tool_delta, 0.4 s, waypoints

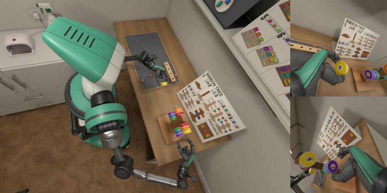R 351 855 106, -32 -4 95, 93 20 32, 61, tips 15 9 124, 23 85 125, 6 85 125, -10 40 66, -22 39 59. L 232 809 502, 29 51 -81, -87 -20 -44, 47, tips 14 -15 124, 24 -77 125, 6 -77 125, -10 -42 56, -22 -42 51. Base. Camera 1783, 12 90 43, 99 -13 0

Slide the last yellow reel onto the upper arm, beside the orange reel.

R500500500500500500501i500500500m500500500r500500500l500500500 L607538594485554504485t502487498i499507499m500506498r500500500l501501501 B500500500
